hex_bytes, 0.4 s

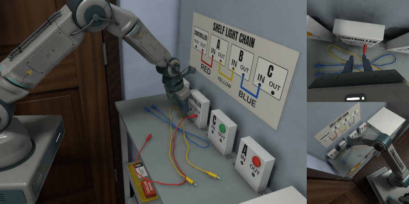R 131 549 918, 34 91 23, 56 0 -83, 26. Base. Camera 637, 0 49 87, 100 -1 0

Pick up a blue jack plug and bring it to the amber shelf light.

7B15EF7A696E7F94BEC2A800800800
